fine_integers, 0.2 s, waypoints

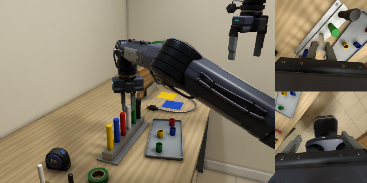R 372 60 342, 0 0 -100, 0 -100 0, 110. L 596 385 129, 0 0 -100, -20 -98 0, 23. Camera -122 700 480, 84 -42 -34, -45 -89 -1
37209,6018,34205,31402,3,-32,11000,59580,38510,12903,-31240,3209,-51,2290

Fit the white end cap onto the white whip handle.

37255,6007,34206,31410,3,-20,11000,59568,38529,11503,-31195,3315,49,30
